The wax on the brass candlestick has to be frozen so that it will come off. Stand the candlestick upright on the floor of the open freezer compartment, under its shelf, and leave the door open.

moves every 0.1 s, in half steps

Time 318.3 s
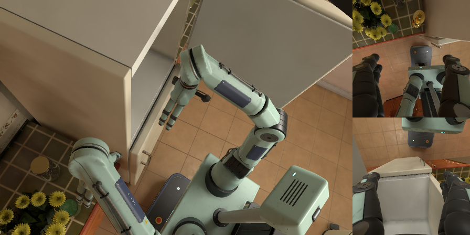C566 R538720350500600500447500415152t500408677i515590678m485590678e611694326 L474731284500600500553500585152t500592677i515409678m485409678e526700222

hold
L501502492502504500500t500496500i500504500m500504500
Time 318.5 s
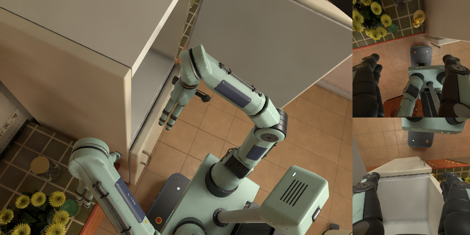C566 R538720350500600500447500415152t500408677i515590678m485590678e611694326 L474731283500600500554500584152t500592677i515410678m485410678e526700222

L499506482508510503500t500493500i500508500m500508500
R502498500 L498510470514516505500t500490500i500510500m500510500
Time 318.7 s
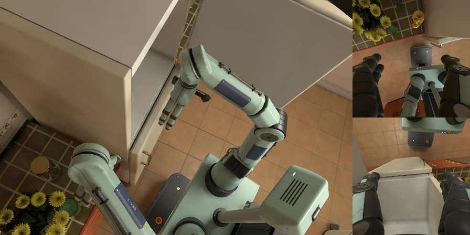C566 R538720350500600500447500415152t500408677i515590678m485590678e611694326 L474732281499600503558498582148t500586677i515416678m485416678e527699218

R504496500500498502500 L497514462520522507500t500490500i500510500m500510500
R506494504498498504500 L499518462524524508500t500491500i500510500m500510500
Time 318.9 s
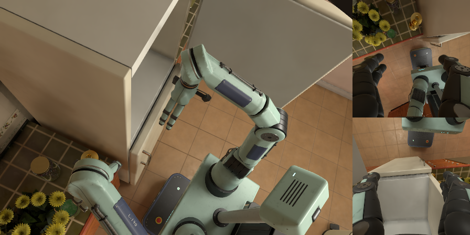C566 R538720350499600500448499415152t500408677i515590678m485590678e612694326 L473734277497599511565494576135t500580677i515422678m485422678e530698211

R508494505498498504500 L502520466526526508500t500493500i500510500m500510500
R508494507498498504500 L502524470528526508500t500494500i500510500m500510500
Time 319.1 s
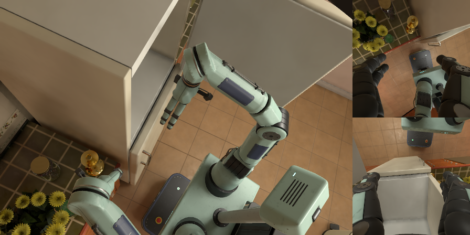C566 R539719351498600499448498415152t500408677i515590678m485590678e613694327 L474736274496598521572489569124t500575677i515429678m485429678e535698203

R508492507500496504500 L502526472529524508500t500494500i500511500m500511500
R508492507500496504500 L502528476529524508500t500493500i500511500m500511500
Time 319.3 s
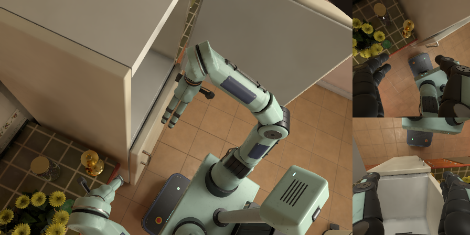C566 R539718351496600499449497414152t500408677i515590678m485590678e614694328 L474739272496595532578484560114t500571677i515435678m485435678e540698195

R510490507498496506500 L503530482529524508500t500493500i500511500m500511500
R511490509496496506500 L503532486530522506500t500492500i500511500m500511500
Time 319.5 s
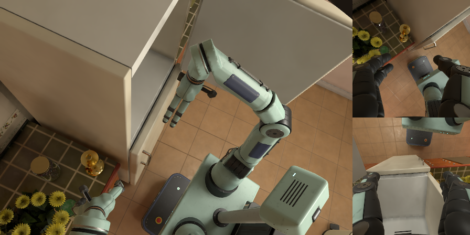C566 R540717352494600497451495413152t500408677i515590678m485590678e616694330 L474743270496591542584480551103t500567677i515442678m485442678e545699190

R511490509498496506500 L505534490530522506500t500492500i500511500m500511500
R511490509498496506500 L505536492531522508500t500491500i500511500m500511500
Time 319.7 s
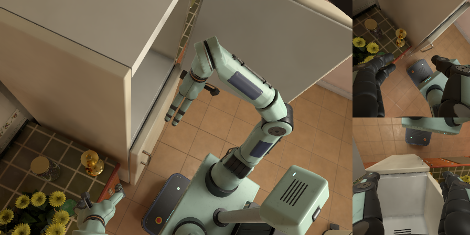C566 R542716353492600496452493412152t500408677i515590678m485590678e618694331 L475746270498585552588477541091t500562677i515448678m485448678e548700186

R511490509498496506500 L504538494531520508500t500491500i500512500m500512500
R511488511498496506500 L504542498532518506500t500491500i500512500m500512500
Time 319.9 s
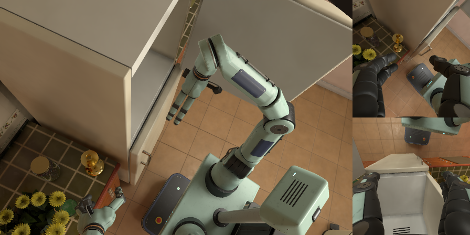C566 R543715354490599495454491412152t500408677i515590678m485590678e620694333 L475750269500579562591475532079t500556677i515455678m485455678e551701182

R511488511497496508500 L502544502532518506500t500491500i500512500m500512500
R511488511497494508500 L502546504533518508500t500491500i500505500m500505500
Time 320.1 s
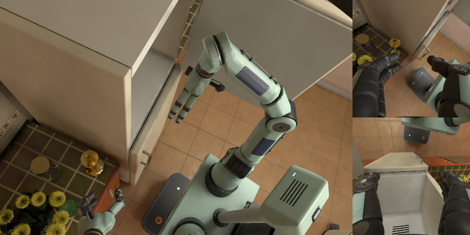C566 R544714355487599494455489411152t500408677i515590678m485590678e622695335 L475755270503571570594474523066t500551677i515462678m485462678e552702180

R513488511498494506500 L502550506533518508500t500490500i500505500m500505500
R513488509496496506500 L501554510533518508500t500489500i500504500m500504500
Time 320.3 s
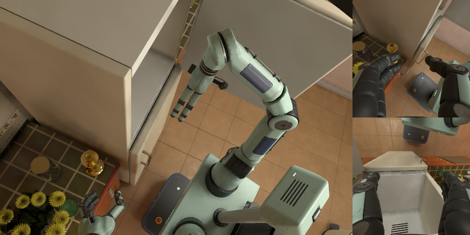C566 R545712356485599493458487410152t500408677i515590678m485590678e624695337 L476760271506562578596474513059t500545677i515464678m485464678e551702179

R511490509496496506500 L499558514531516508500t500489500
R511490509498496506500 L499558516531512508500t500496499i500505499m500505499
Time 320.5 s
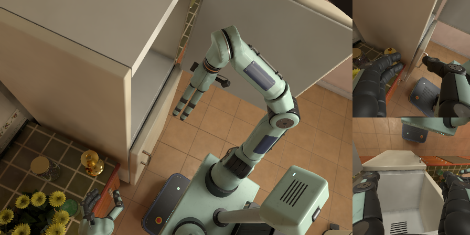C566 R547711357483598491459485410152t500408677i515590678m485590678e626695339 L476766273509553585597476505050t500538677i515466678m485466678e548702180

R509490509498496506500 L499556516529510508500t500489497i500510498m500510498
R510492507498496506500 L497554516526508508500t500497500i500499500m500499500
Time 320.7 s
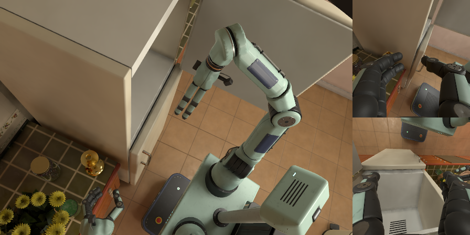C566 R548710358481598490461483410152t500408677i515590678m485590678e627696341 L476772275511543589598478499040t500534676i515472677m485471677e543701184

R508492507498496504500 L495556518524506508500
R507492509498498504500 L493560520523504510500t500502501i500495501m500495501
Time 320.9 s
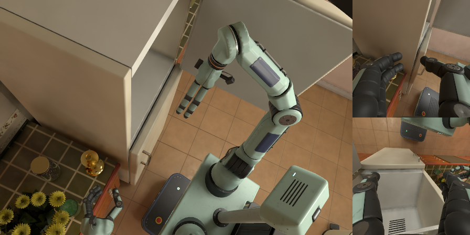C566 R548709359479597489462482409152t500408677i515590678m485590678e629696342 L475778277512536593598481495044t500534677i515468678m485468678e537701189

R508494507498498504500 L490562521525502510500
R508494505498496504500 L486566523523498510500
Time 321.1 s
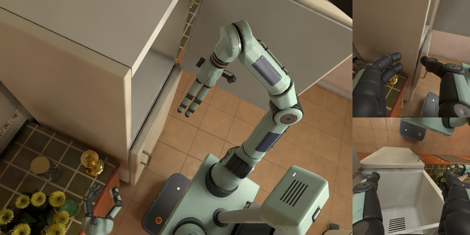C566 R549709359478597488463481409152t500408677i515590678m485590678e630697344 L474784279511527596599485493045t500535677i515467678m485467678e529701197

R508494507 L484572525523496510500
R506494504498498504500 L484576525523494510500e392540581
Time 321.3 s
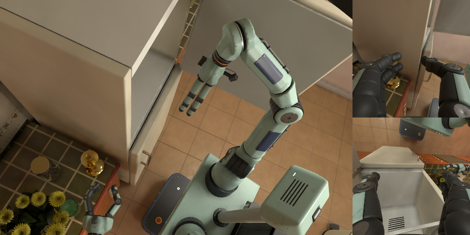C566 R550708360477596488465480409152t500408677i515590678m485590678e630697345 L472792282509520598599488494045t500535677i515467678m485467678e519704206

R506494504498498504500 L476582526521488510500e391556572
R508494505498496504500 L472586528519484509500e393568561
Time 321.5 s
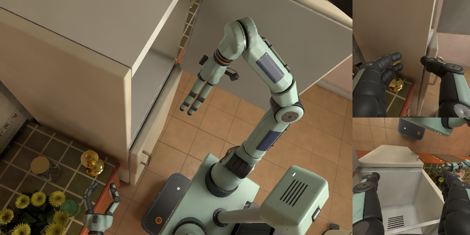C566 R551707360475596487466478409152t500408677i515590678m485590678e631698346 L469801285503512599600492498045t500535677i515467678m485467678e507709214

R508494507 L468590528515478511500e396578549
R506494504500498502500 L464592527513472511500e403584541
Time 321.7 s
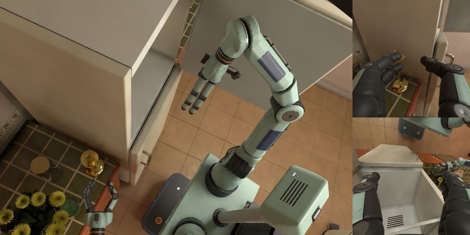C566 R551706361474596486467478408152t500408677i515590678m485590678e632698347 L465810288495506600600496506045t500535677i515467678m485467678e496718220

R506494504500498502500 L462586523511470509500e417584534
R506496504498498504500 L464576522508470507500e432580529
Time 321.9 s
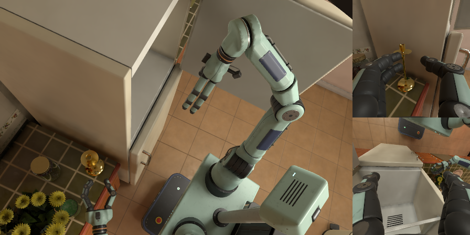C566 R552706361473595486468477408152t500408677i515590678m485590678e632698347 L461819290484502599599498516045t500535677i515467678m485467678e486727224

R504496502 L469560516504472506500
L477544512502478504500
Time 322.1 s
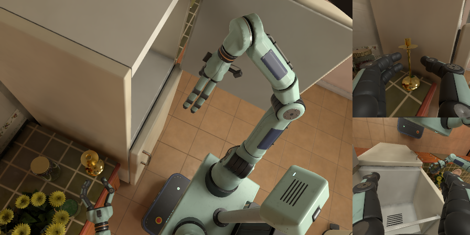C566 R552705362472595485468476408152t500408677i515590678m485590678e633699349 L457825292474500597597499526045t500535677i515467678m485467678e480735226

R502500500 L488524505500486502500
L496508502
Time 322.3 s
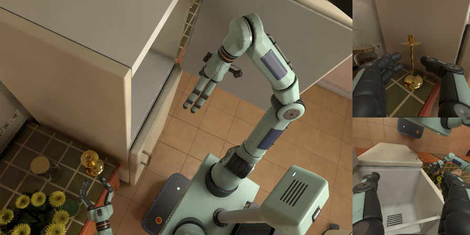C566 R552706361473595485468476408152t500408677i515590678m485590678e633699349 L456827292470500595595500530045t500535677i515467678m485467678e478738227

hold
hold
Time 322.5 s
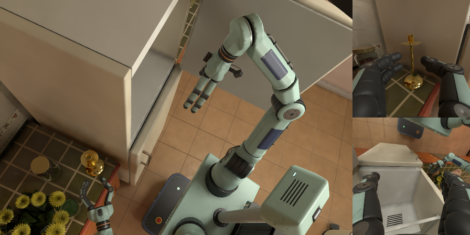C566 R552706362473595485468476408152t500408677i515590678m485590678e633699349 L456827292470500595595500530045t500535677i515467678m485467678e478738227

hold
hold
L495508516t500497500i500503500m500503500
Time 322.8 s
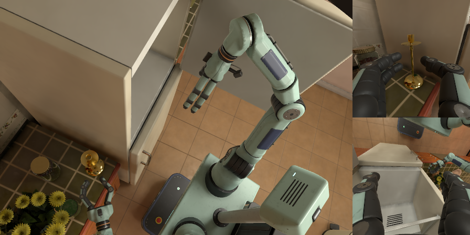C566 R552706361473595485468476408152t500408677i515590678m485590678e633699349 L456827292470500595595500530045t500535677i515467678m485467678e478738227

L490516533t500495500i500505500m500505500
L487522547t500495500i500505500m500505500
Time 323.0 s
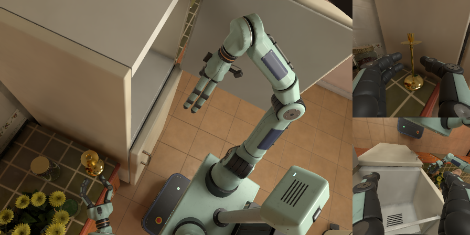C566 R552705361473595485468476408152t500408677i515590678m485590678e633699349 L455829296470500596596500530041t500532677i515469678m485469678e477740230

L484524555t500495500i500505500m500505500
L484524557t500499500i500501500m500501500
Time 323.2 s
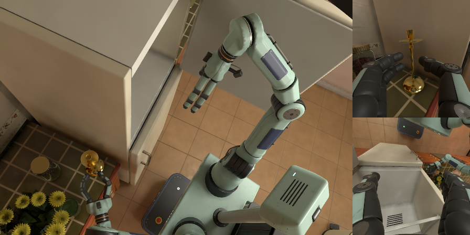C566 R552706362473595485468476408152t500408677i515590678m485590678e633699349 L454831301471500596596500529035t500529677i515472678m485472678e476742235

L482520559t500493498i500506498m500506498
L484514555t500499500i500502500m500502500
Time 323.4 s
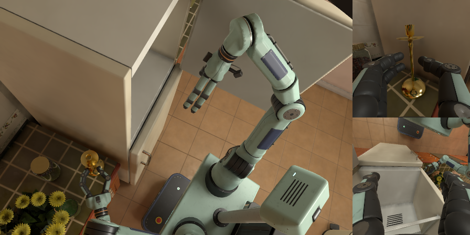C566 R552706362473595485468476408152t500408677i515590678m485590678e633699349 L452834308471500596596500529032t500528676i515473678m485473678e476745240

L486508549t500497499i500503499m500503499
L489504537t500491497i500507498m500507498
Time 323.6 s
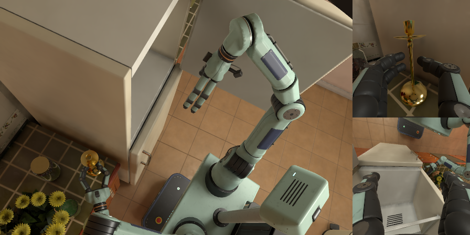C566 R552706362473595485468476408152t500408677i515590678m485590678e633699349 L450835313471500596596500529028t500526676i515475678m485475678e476746244

L492502524t500499500i500501500m500501500
L495500512t500495499i500504499m500504499
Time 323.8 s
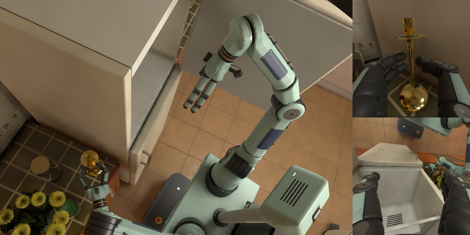C566 R552706362473595485468476408152t500408677i515590678m485590678e633699349 L449835316471500596596500529019t500521674i515479676m485479676e477746246

Lt500505503i500496502m500496502
Lt500504502
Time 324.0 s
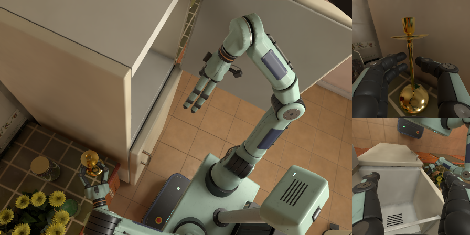C566 R552706362473595485468476408152t500408677i515590678m485590678e633699349 L449835317470500596596500530020t500522675i515479677m485479677e477746247

hold
Lt500499500i500501500m500501500
L500498498t500495500i500505500m500505500
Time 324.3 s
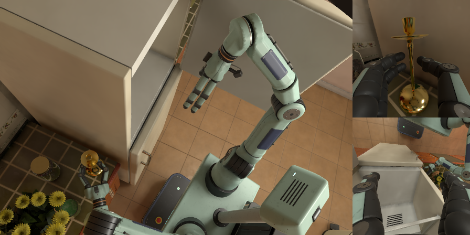C566 R552706362473595485468476408152t500408677i515590678m485590678e633699349 L449835317470500595595500530027t500525677i515476678m485476678e477746247

Le504500506
L500498500t500495500i500505500m500505500
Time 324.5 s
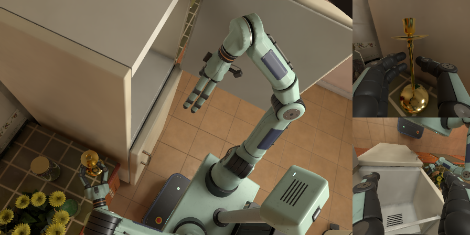C566 R552706361473595485468476408152t500408677i515590678m485590678e633699349 L449835316470500595595500530020t500521677i515479678m485479678e477746247

Lt500495500i500505500m500505500
Lt500495500i500505500m500505500
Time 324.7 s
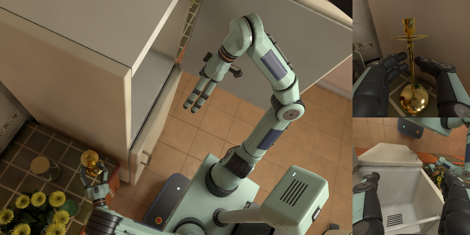C566 R552706362473595485468476408152t500408677i515590678m485590678e633699348 L449835316470500595595500530014t500519677i515482678m485482678e478746248

Lt500495500i500505500m500505500
Lt500495500i500505500m500505500
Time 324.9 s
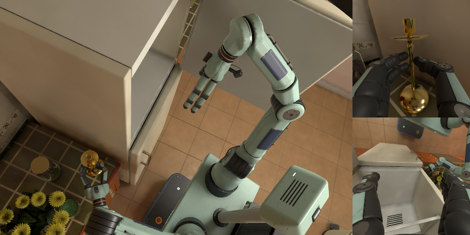C566 R552706361473595485468476408152t500408677i515590678m485590678e633699348 L449834316470500595595500530009t500516677i515485678m485485678e478746248

Lt500500499i500505500m500505500
Lt500495497i500504498m500504498
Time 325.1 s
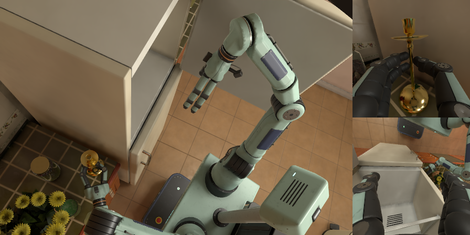C566 R552706362473595485468476408152t500408677i515590678m485590678e633699348 L449834316470500595595500530007t500515677i515486679m485486679e478746248

Lt500483492i500512494m500512494
Lt500472486i500519491m500519491
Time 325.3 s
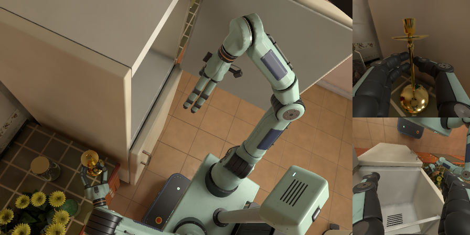C566 R552706362473595485468476408152t500408677i515590678m485590678e633699348 L449834317470500595595500530005t500515676i515488678m485488678e478746248

Lt500470484i500521490m500521490
Lt500472485
Li500522490m500522490
L500498500
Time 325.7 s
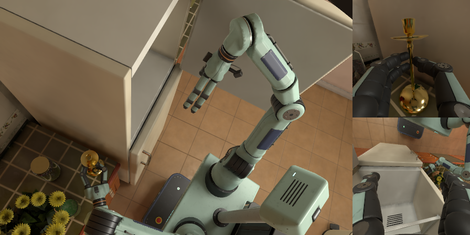C566 R552706362473595485468476408152t500408677i515590678m485590678e633699348 L449834317470500595595500530003t500513676i515488677m485488677e478746248

L500488498
L502472496502502500500
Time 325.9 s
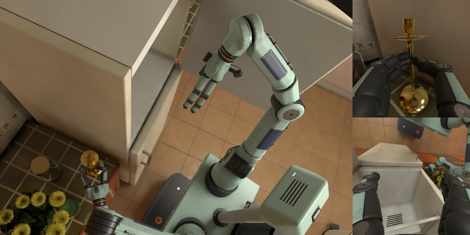C566 R552706362473595485468476408152t500408677i515590678m485590678e633699348 L449834316470501595595500530003t500513676i515488678m485488678e478745247

L509448491502504500500
L513430485500508500500
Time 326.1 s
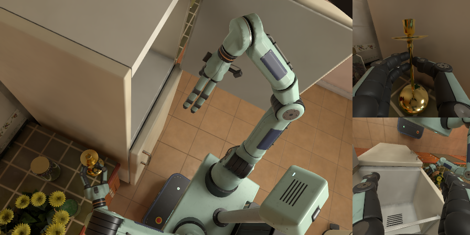C566 R552706362473595485468476408152t500408677i515590678m485590678e633699348 L450829316472500596596500528001t500512675i515488677m485488678e480741245

L520414477500510500500
L526404472500514500500
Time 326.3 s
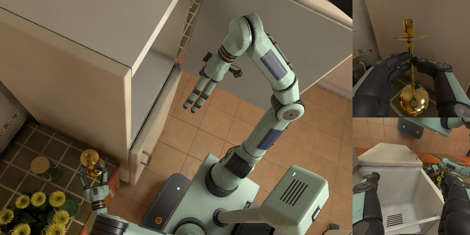C566 R552706362473595485468476408152t500408677i515590678m485590678e633699348 L452820313475500597597500525001t500512675i515488677m485488678e485733241

L532402468500516500500
L534402466500516500500
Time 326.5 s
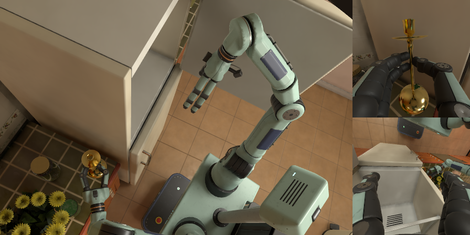C566 R552706362473595485468476408152t500408677i515590678m485590678e633699348 L455810310480501598598500520001t500512675i515488677m485488678e491724235

L538404467502518500500e566432443
L540406467502518502500
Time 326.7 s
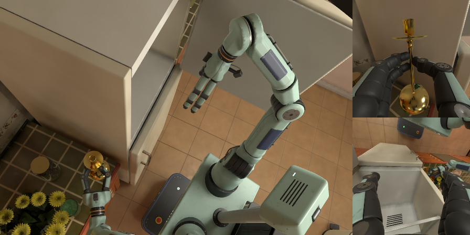C566 R552706361473595485468476408152t500408677i515590678m485590678e633699348 L459800306486500599599499514001t500512675i515488677m485488678e498716228

L544408469502520502500
L546408469502520500500
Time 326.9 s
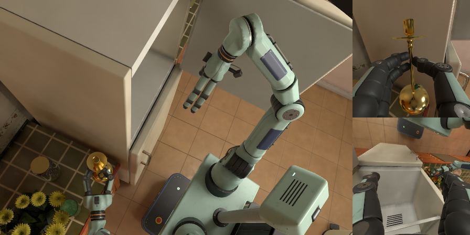C566 R552706362473595485468476408152t500408677i515590678m485590678e633699348 L464790303493500600600500507001t500512675i515488678m485488678e506710221

L550410472500520500500
L554412476500520500500
